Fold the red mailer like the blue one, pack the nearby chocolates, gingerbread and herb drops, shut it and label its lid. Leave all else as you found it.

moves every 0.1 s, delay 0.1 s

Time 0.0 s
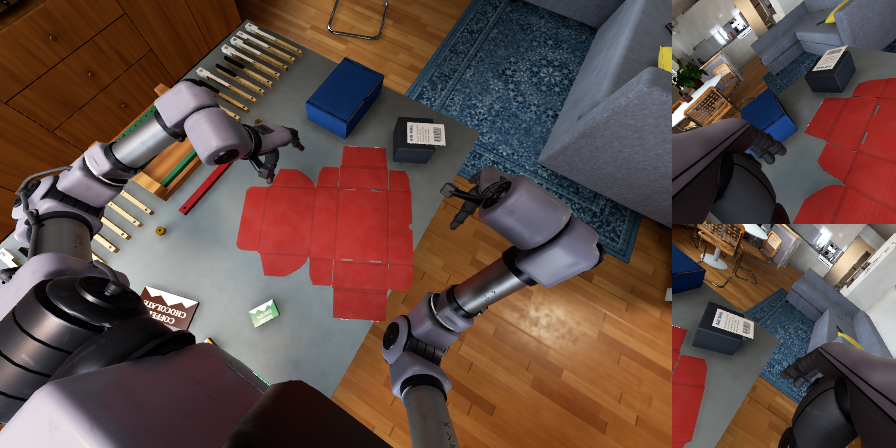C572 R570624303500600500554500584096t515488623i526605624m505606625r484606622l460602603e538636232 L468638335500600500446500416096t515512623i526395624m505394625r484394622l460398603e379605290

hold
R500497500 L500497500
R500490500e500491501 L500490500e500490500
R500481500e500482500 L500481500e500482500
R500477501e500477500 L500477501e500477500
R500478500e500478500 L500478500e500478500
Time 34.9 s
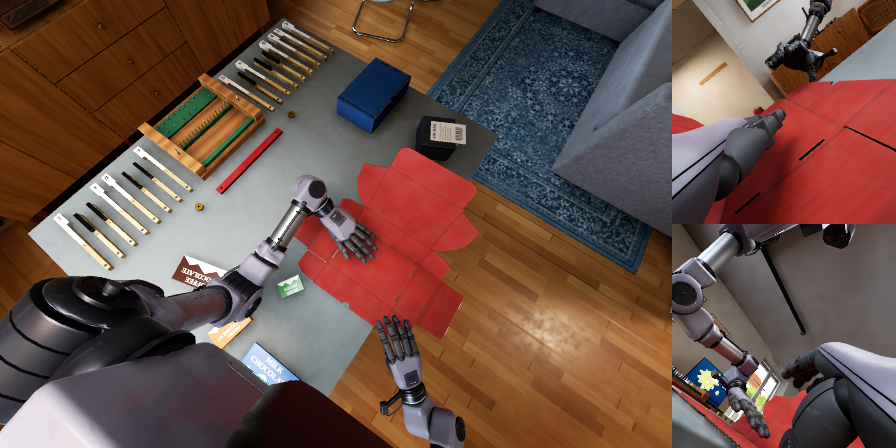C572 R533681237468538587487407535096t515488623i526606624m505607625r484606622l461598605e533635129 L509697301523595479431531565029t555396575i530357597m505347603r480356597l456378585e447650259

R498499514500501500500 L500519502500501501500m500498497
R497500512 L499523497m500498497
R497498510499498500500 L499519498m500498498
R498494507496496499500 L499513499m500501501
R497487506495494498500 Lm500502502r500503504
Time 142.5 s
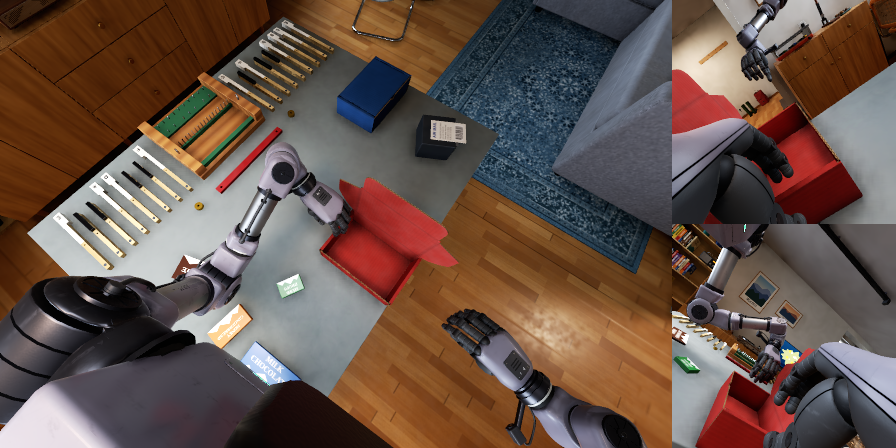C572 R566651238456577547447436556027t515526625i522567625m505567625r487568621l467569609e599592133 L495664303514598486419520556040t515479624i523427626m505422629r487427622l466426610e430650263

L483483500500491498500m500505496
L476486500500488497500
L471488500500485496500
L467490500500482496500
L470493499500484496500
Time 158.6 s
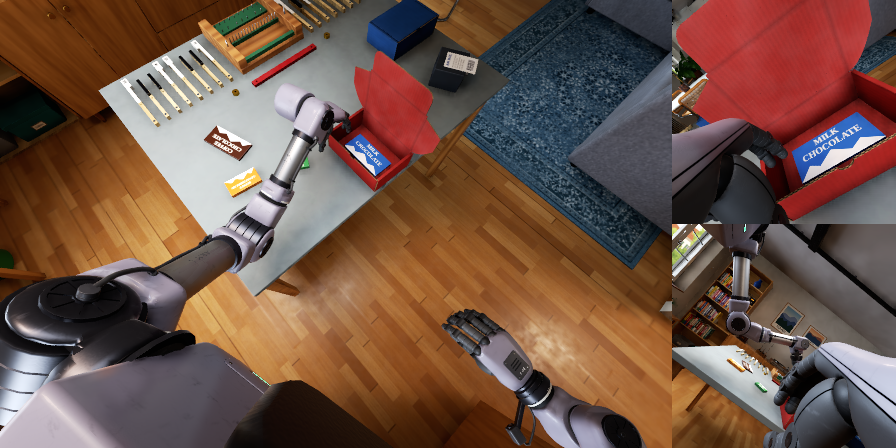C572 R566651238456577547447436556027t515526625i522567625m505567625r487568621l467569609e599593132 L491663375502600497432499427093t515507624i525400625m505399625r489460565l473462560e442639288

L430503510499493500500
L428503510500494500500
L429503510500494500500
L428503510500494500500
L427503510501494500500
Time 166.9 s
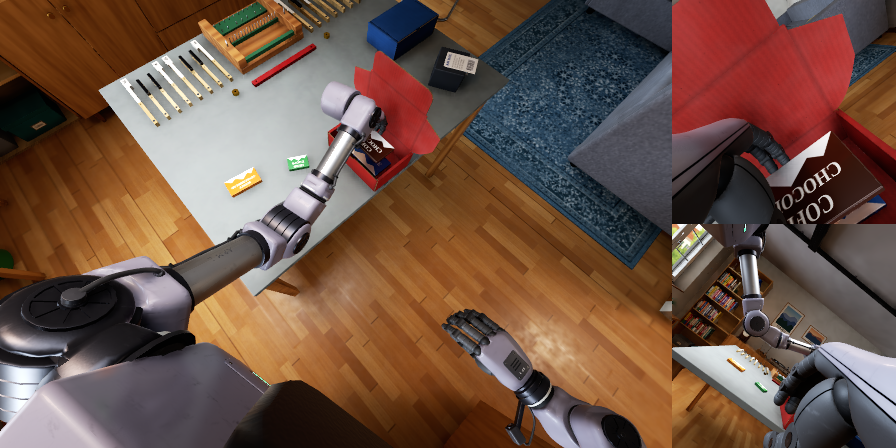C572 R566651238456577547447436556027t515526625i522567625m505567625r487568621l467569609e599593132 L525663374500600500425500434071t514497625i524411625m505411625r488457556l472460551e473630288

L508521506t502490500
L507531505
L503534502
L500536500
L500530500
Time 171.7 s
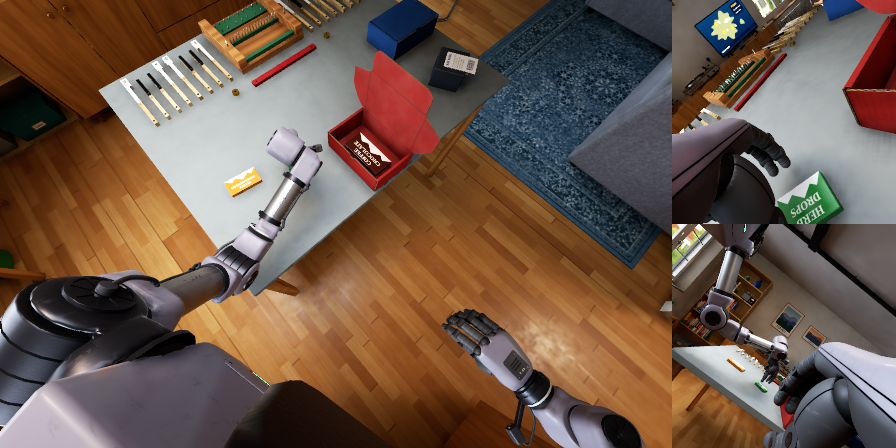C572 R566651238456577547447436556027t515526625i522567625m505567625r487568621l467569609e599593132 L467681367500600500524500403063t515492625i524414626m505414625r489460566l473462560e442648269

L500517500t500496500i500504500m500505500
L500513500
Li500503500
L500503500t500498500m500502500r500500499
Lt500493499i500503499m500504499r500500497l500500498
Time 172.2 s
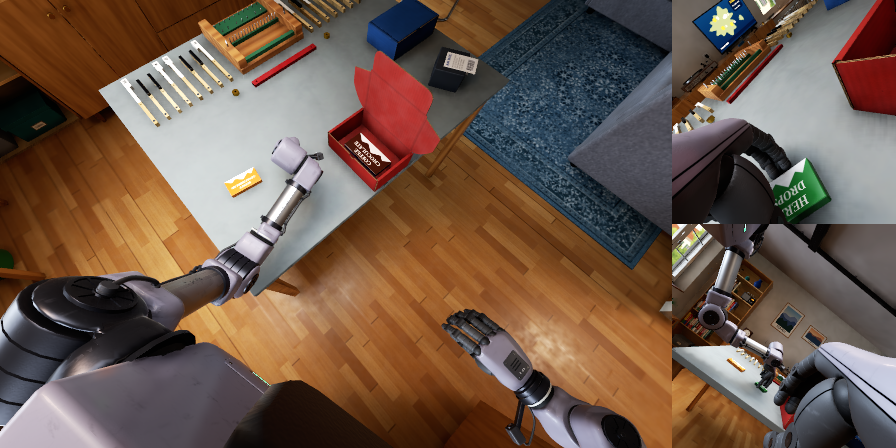C572 R566651238456577547447436556027t515526625i522567625m505567625r487568621l467569609e599593132 L467687367500600500525500403056t515489625i524418626m505419625r489460566l473462560e442648268

Lt500493499i500504499l500500497
Lt500492499i500505499m500505499r500500497
Lt501493499i500505500m500505500r500500497l500500498
Lt501494499i500504500r500500497l500500498
Lt500494500i500504501m500505500r500500497l500500498
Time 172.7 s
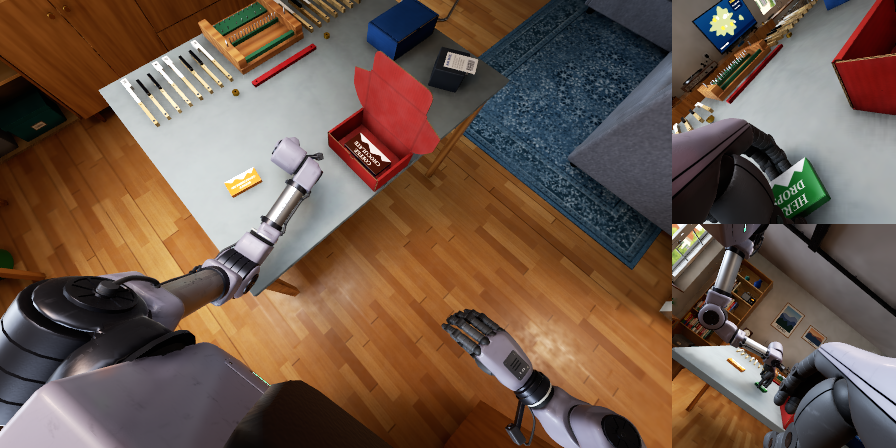C572 R566651238456577547447436556027t515526625i522567625m505567625r487568621l467569609e599593132 L467687367500600500524500403043t515482624i523423625m505424625r489460561l473462556e442648268

Lt500494500i500504500r500499497l500500498
Lt500493500m500505500r500499497l500499498
L500493499t500492499i500504499m500506499l500499498
L500479499r500499498l500499498
L501468500
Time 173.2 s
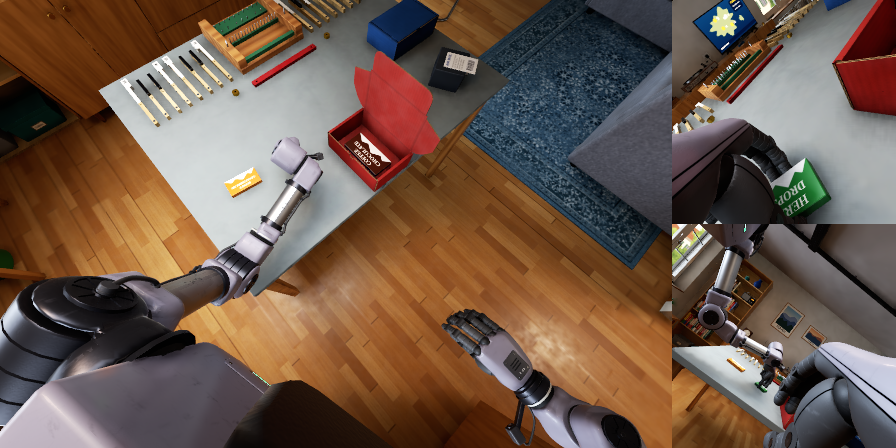C572 R566651238456577547447436556027t515526625i522567625m505567625r487568621l467569609e599593132 L467686367500600500524500403041t515482624i523425625m505425625r488459557l473461553e442648268

L501465501500501500500
L513465501499506500500t500491499i500503500r500499499l500499499
L532466499497515500500
L554467498495524499500
L571469496494531499500
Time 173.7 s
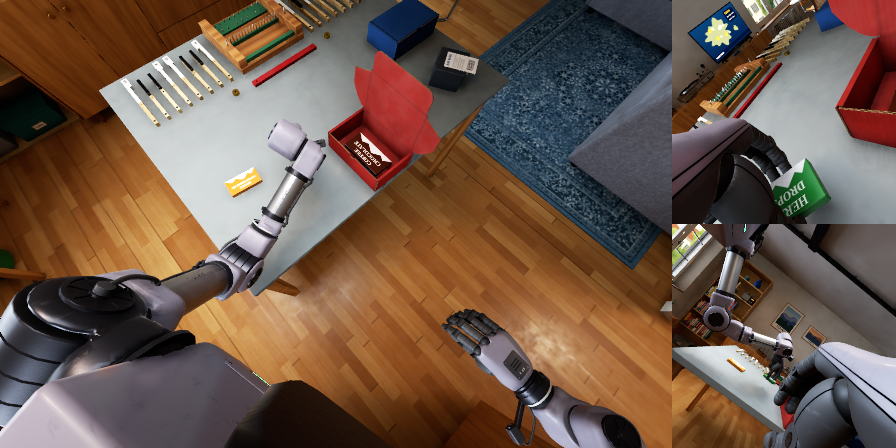C572 R566651238456577547447436556027t515526625i522567625m505567625r487568621l467569609e599593132 L475668366500600497511497401041t515481624i523425625m505425625r488457555l472460551e450646273

L577477496495534499500
L572488495497533499500
L566497495500531499500
L563501495502530498500
L563504495504530497500
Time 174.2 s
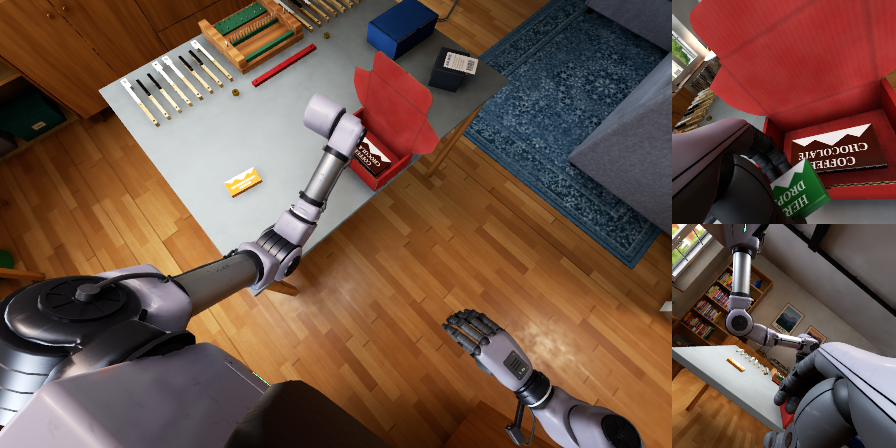C572 R566651238456577547447436556027t515526625i522567625m505567625r487568621l467569609e599593132 L512660364498600493455492411041t515481624i523425625m505425625r488457555l472460551e473636277

L561508495506530496500
L547508495505524497500
L524505497503512498500
hold
hold
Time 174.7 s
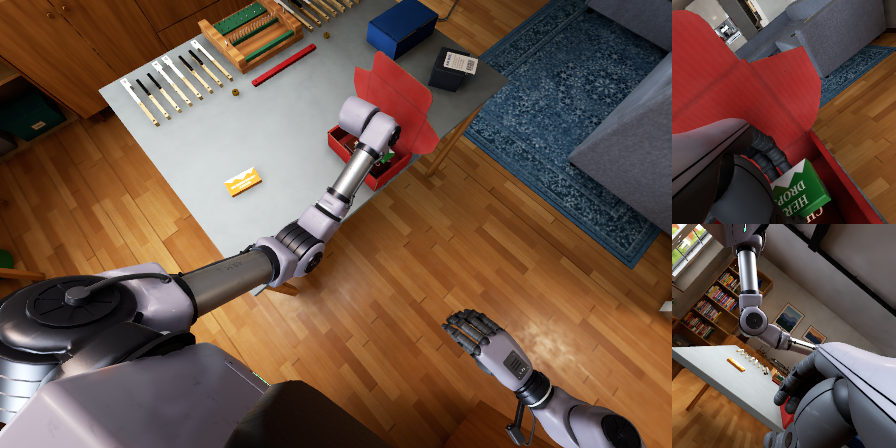C572 R566651238456577547447436556027t515526625i522567625m505567625r487568621l467569609e598593132 L534662363500600500425500434041t515481624i523425625m505425625r488457555l472460551e480632278

hold
hold
L504509504
L507519506
L506528505
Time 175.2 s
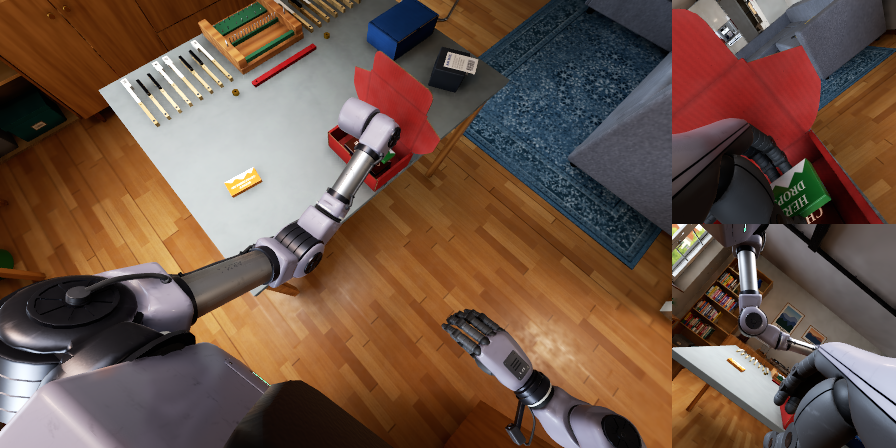C572 R566651238456577547447436556027t515526625i522567625m505567625r487568621l467569609e599593132 L535665364500600500425500434041t515481624i523425625m505425625r488457555l472460551e481631279

L503531502
L501532501
L500527500
L500519500
L500512500t501494499i500502500m500504499
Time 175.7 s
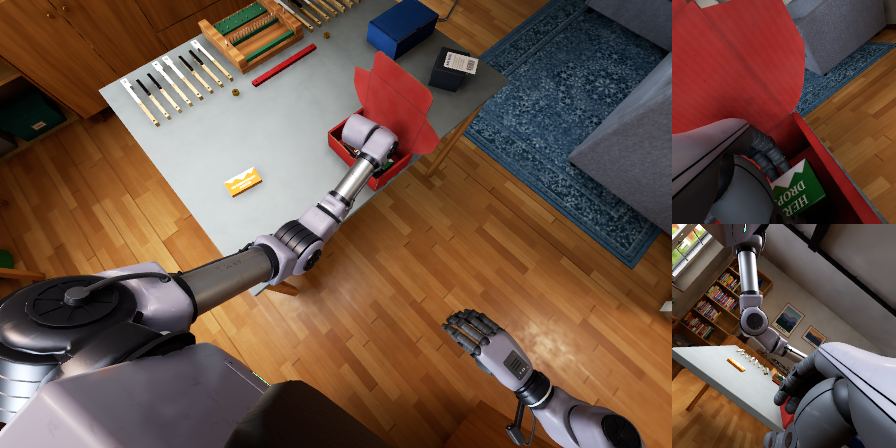C572 R566651238456577547447436556027t515526625i522567625m505567625r487568621l467569609e599593132 L536680365500600500425500434041t515481624i523425625m505425625r488457555l472460551e479632279

L500505500t500498500i500501500m500501500
Lt500501500i500499500m500499500
hold
L500500500i500499500m500499500
Lt500501500i500499500m500499500
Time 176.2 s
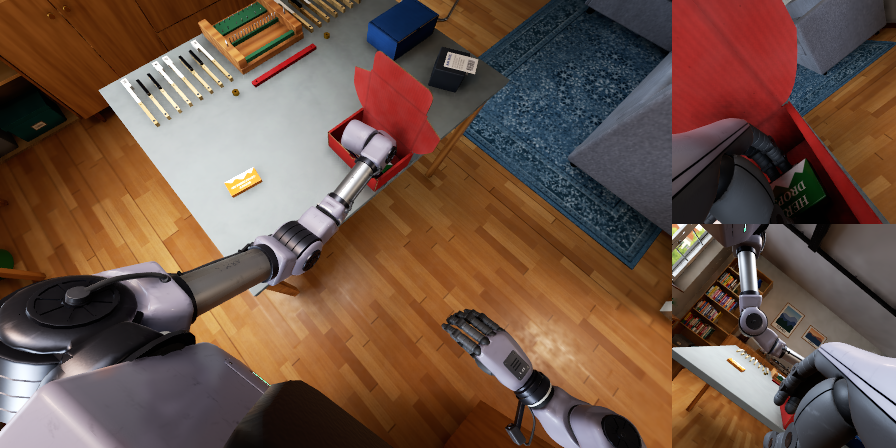C572 R566651238456577547447436556027t515526625i522567625m505567625r487568621l467569609e599593132 L536682365500600500425500434045t515483625i523424625m505424626r488457555l472460551e479632279

Lt500503500i500497500m500497500
Lt500505500i500495500m500495500r500501503l500501502
Li500496500r500501505l500501504
Lt500502500r500501505l501502505
Lr500501506l500501505
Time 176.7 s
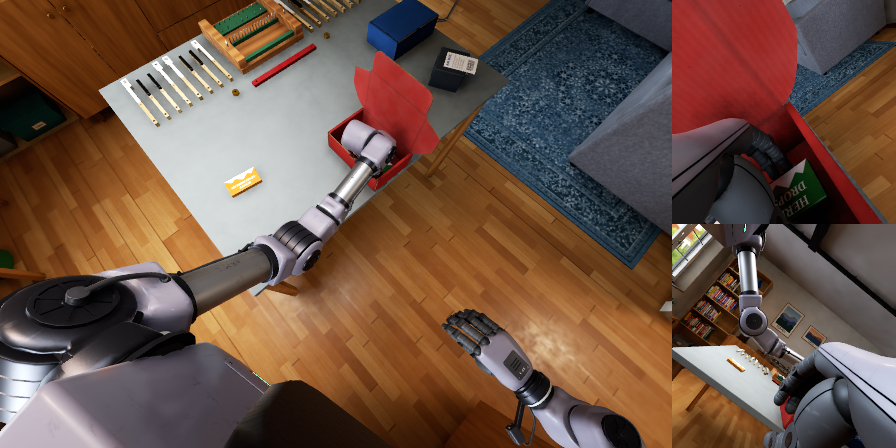C572 R566651238456577547447436556027t515526625i522567625m505567625r487568621l467569609e599593132 L536682365500600500425500434054t515488625i524419625m505419626r488458559l473461554e479632279

Lr500501505l500501504
Lr500501504
hold
hold
L500480500r500500501
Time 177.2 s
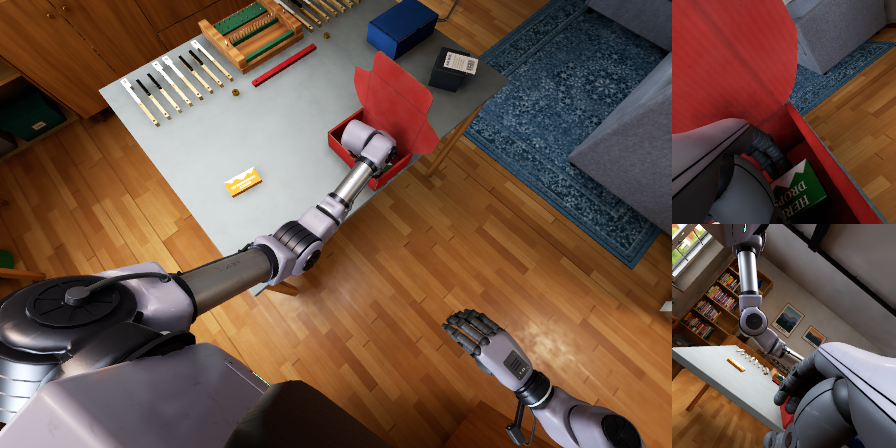C572 R566651238456577547447436556027t515526625i522567625m505567625r487568621l467569609e599593132 L536682365500600500425500434054t515488625i524419625m505418626r489460565l473463559e479632279

L499460499
L493452495
L484460488499499500500t500502500i500498500m500499500
L471475483497495501500t500505500i501495500m500495500
L460489483495490501500t500508500i501492500m500492500
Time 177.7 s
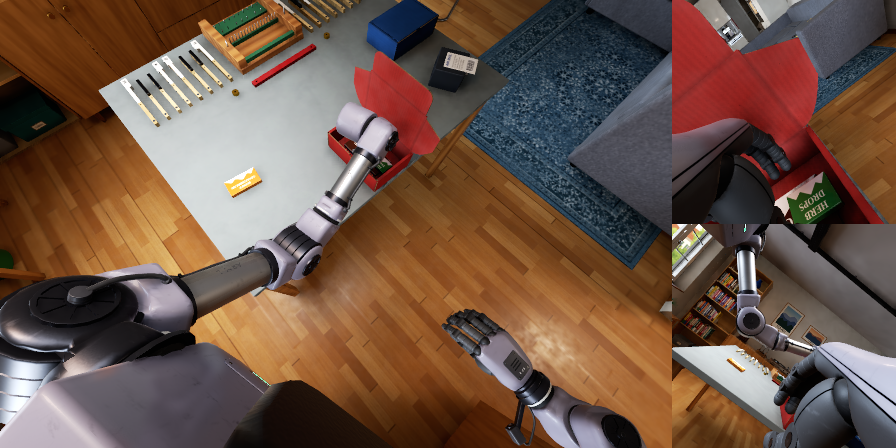C572 R566651238456577547447436556027t515526625i522567625m505567625r487568621l467569609e599593132 L530663361500600499427500432058t515490625i524416625m505417626r489460566l473463559e478635276

L447499489492479502500t500509500i501491500m500491500
L437502496490470503500
L430503498491466504500
L427503496493466504500
L425504494496467504500
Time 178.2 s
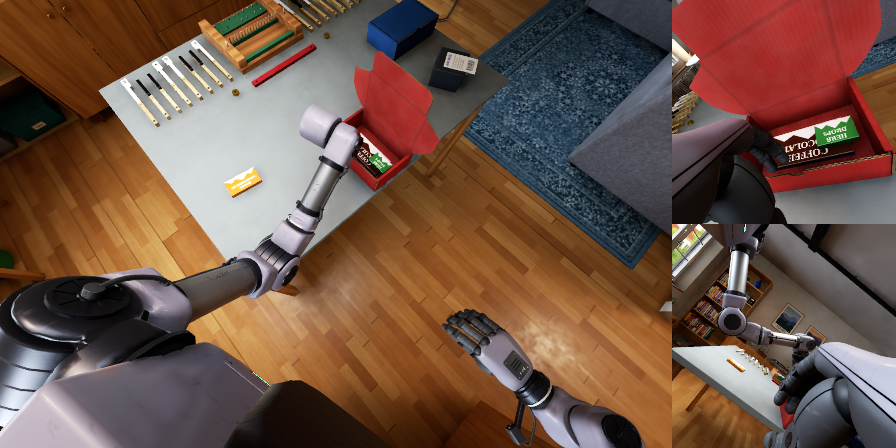C572 R566651238456577547447436556027t515526625i522567625m505567625r487568621l467569609e599593132 L502663356500599487462488408076t514499625i525408625m505408626r489460566l473463559e466642272

L423504493497467504500
L421504493499468504500
L419504492501470504500
L421504492503472504500
L424503491504474505500
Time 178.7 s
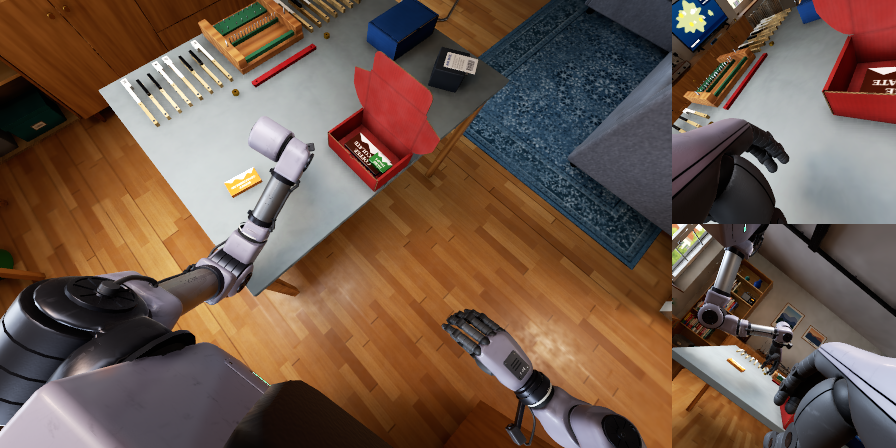C572 R566651238456577547447436556027t515526625i522567625m505567625r487568621l467569609e599593132 L459665352503599487521487403076t514499625i525408625m505408626r489460566l473463559e431648267

L429502492505477504500
L434502493506481503500
L438503493507484503500
L444502493507486502500
L467501496504492501500
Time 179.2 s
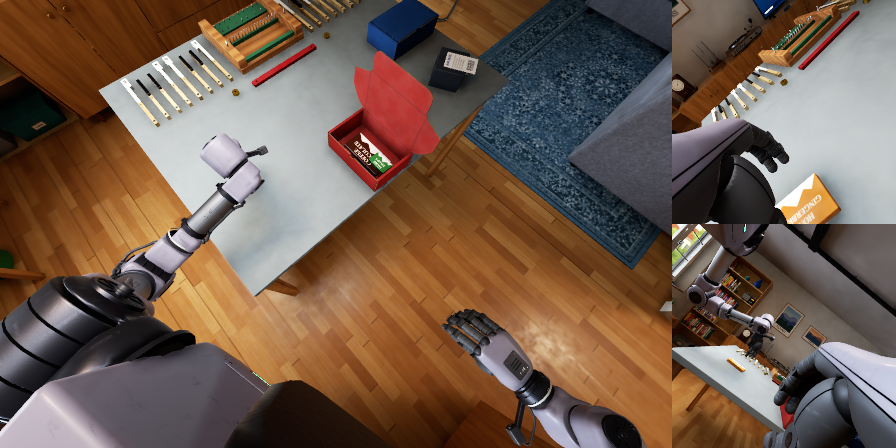C572 R566651238456577547447436556027t515526625i522567625m505567625r487568621l467569609e599593132 L426666348500600499553499415076t514499625i525408625m505408626r489460566l473463559e390635262

L488500499
hold
hold
L499517500
L500533501500499500500
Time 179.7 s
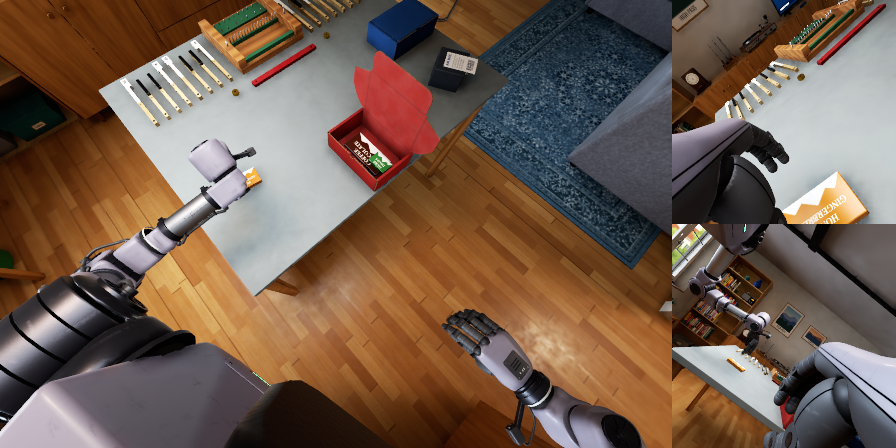C572 R566651238456577547447436556027t515526625i522567625m505567625r487568621l467569609e599593132 L423668348500600500555500416076t514499625i525408625m505408626r489460566l473463559e387632261

L501539499
L501533500
L499526501
L500521500t501499500i500502500m500501500
L501516499t501496500i500505500m500505500
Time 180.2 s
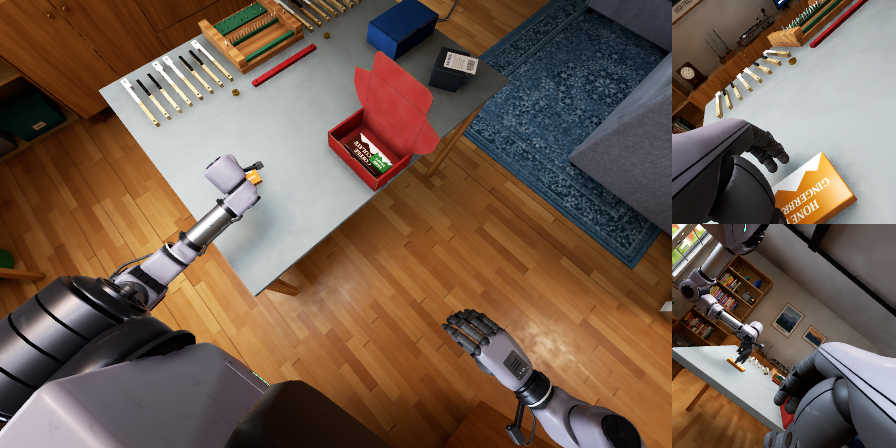C572 R566651238456577547447436556027t515526625i522567625m505567625r487568621l467569609e599593132 L423684348500600500555499417076t515499625i525408625m505408626r489460566l473463559e396640255

L500512500
L500507500t500499500i500501500m500500499
Lt500494500i500503500m500502499r500500499l500500499
Lt500491500i500505500m500504500r500500497l500500497
Lt500494500i500504500m500504500
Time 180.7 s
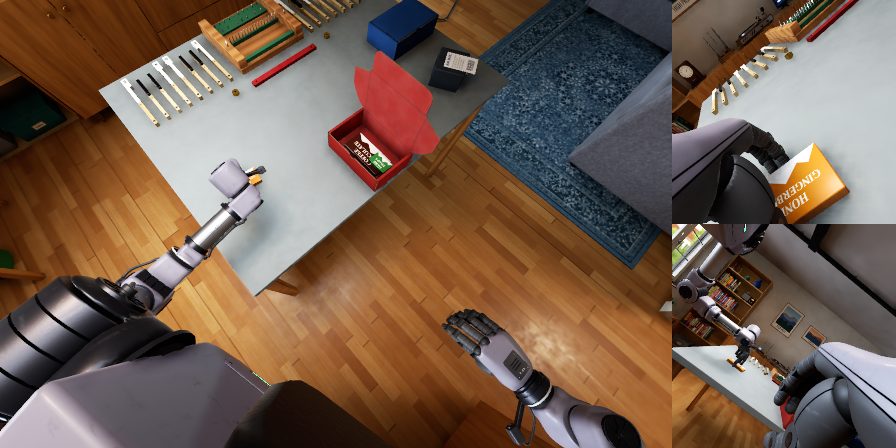C572 R566651238456577547447436556027t515526625i522567625m505567625r487568621l467569609e599593132 L423687347500600500555500417062t515491625i524414625m505413625r489460565l473463558e397641254

Lt500493500i500505500m500505500r500500497l500500498
Lt500493500i500505500m500506500r500500497l500500498
Li500506500r500500497l500500498
Lt500493499m500505500r500500497l500500498
Lt500492499i500505500r500499497l500499498
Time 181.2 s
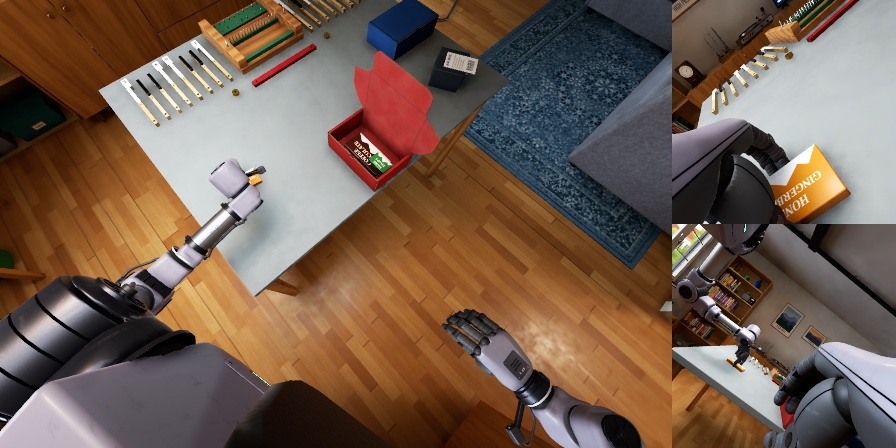C572 R566651238456577547447436556027t515526625i522567625m505567625r487568621l467569609e599593132 L423687347500600500555500417054t515487625i524418626m505418625r489460560l473463554e397641254

Ll500499498
Lm500505499r500499498
hold
L500498500t501492499i500505499r500499498l500499499
L500485500
L500470501
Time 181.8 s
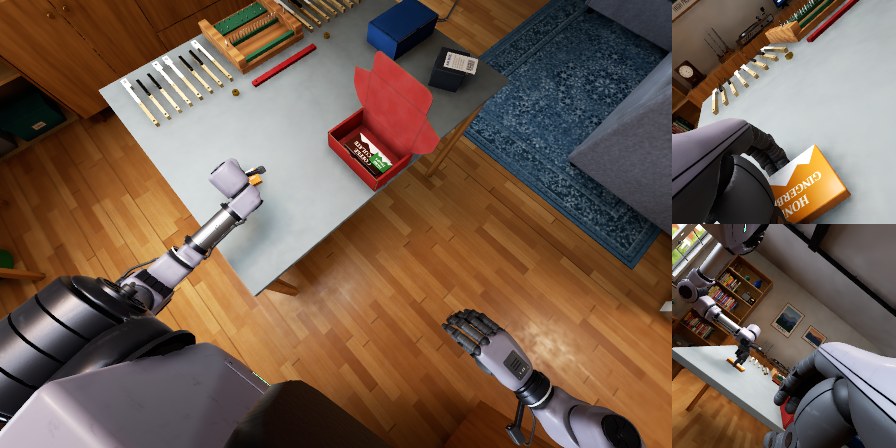C572 R566651238456577547447436556027t515526625i522567625m505567625r487568621l467569609e598593133 L423685347500600500556500417054t515487624i524419625m505418625r488458556l473461552e396641255

L502464502500501500500
L507467504499503500500i500504500r500499500l500499499
L528472510495509500500
L549475519492515499500
L566477524491520498500
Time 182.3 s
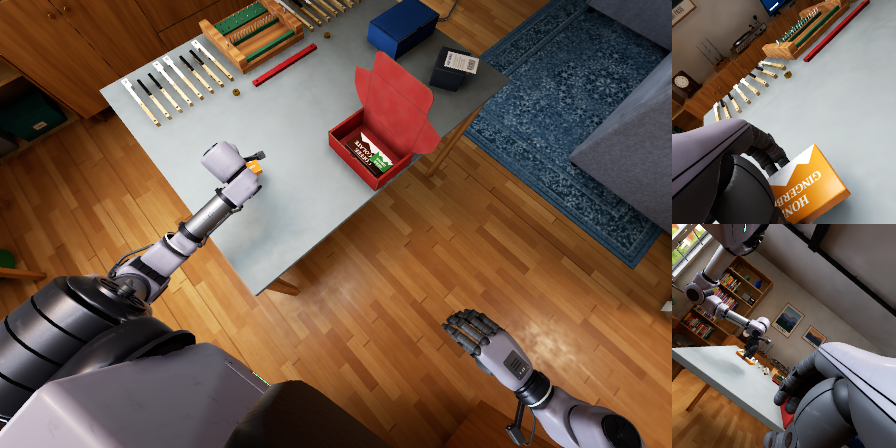C572 R566651238456577547447436556027t515526625i522567625m505567625r487568621l467569609e599593132 L433670351500600494546495411054t515487624i524419625m505418625r488457556l472460551e402641264

L570478525492523497500
L570481524493526497500
L572483525495529496500
L573488525497532496500
L571493524500532496500
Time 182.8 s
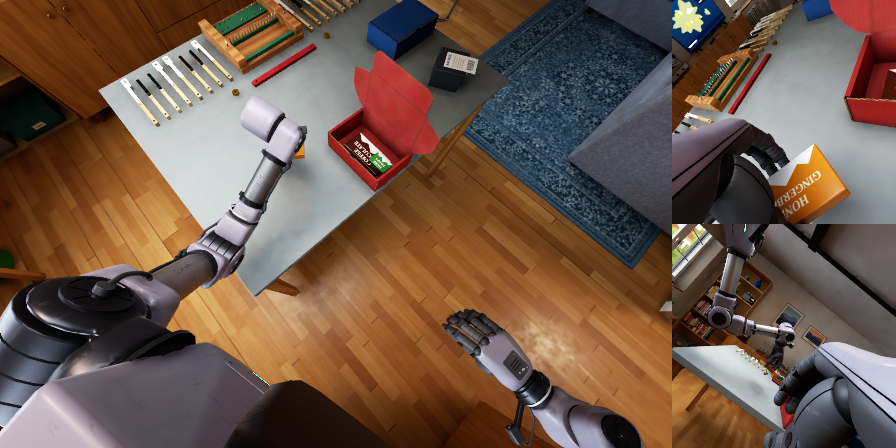C572 R566651238456577547447436556027t515526625i522567625m505567625r487568621l467569609e598593132 L469661364500598483499483402054t515487624i524419625m505418625r488457556l472460551e439643280

L572497524503533496500
L571498523504534495500
L565501521506532495500
L561504520507531496500
L557509518509529496500
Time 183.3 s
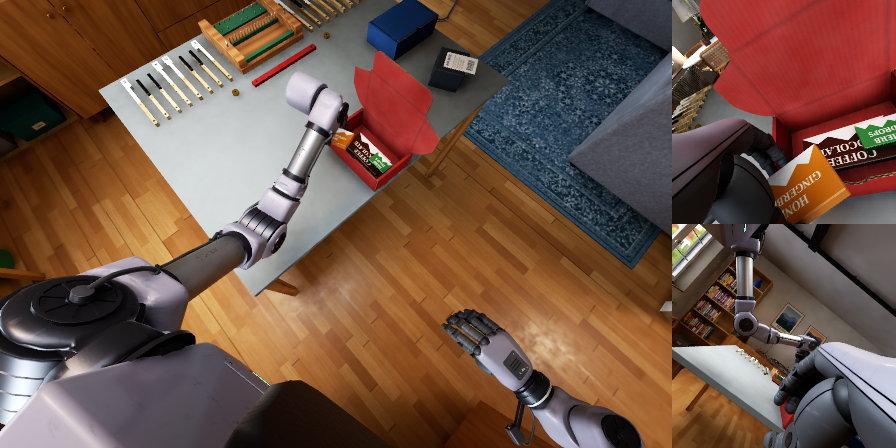C572 R566651238456577547447436556027t515526625i522567625m505567625r487568621l467569609e599593132 L504660376498599490444490418054t515487624i524419625m505418625r488457556l472460551e463633290

L550510516510526496500
L529508510508516497500
L510505504
hold
L498502500
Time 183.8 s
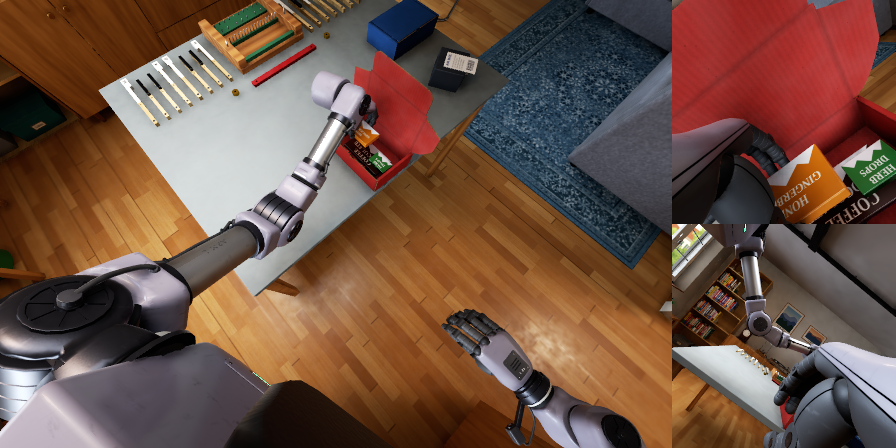C572 R566651238456577547447436556027t515526625i522567625m505567625r487568621l467569609e599593132 L519663381500600500425500434054t515487624i524419625m505418625r488457556l472460551e469628293

hold
hold
hold
L498500501
hold
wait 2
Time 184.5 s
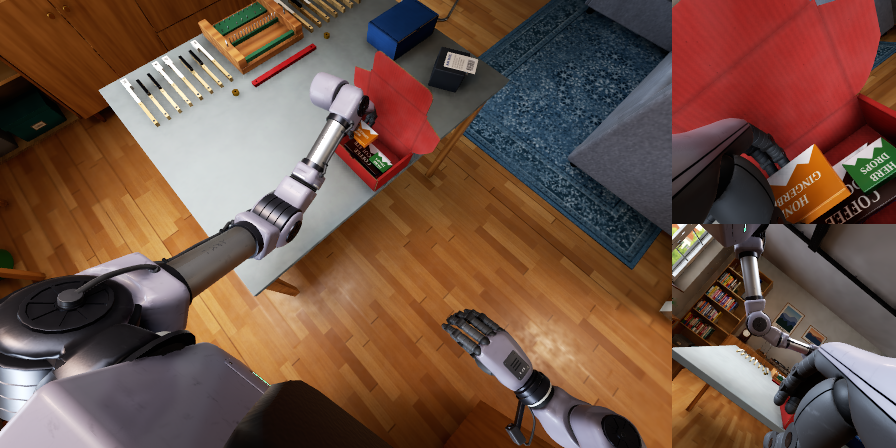C572 R566651238456577547447436556027t515526625i522567625m505567625r487568621l467569609e599593132 L518663381500600500425500434054t515487624i524419625m505418625r488457556l472460551e469628293

L504509503
L508519506
L507528506
L503531503
L500531501
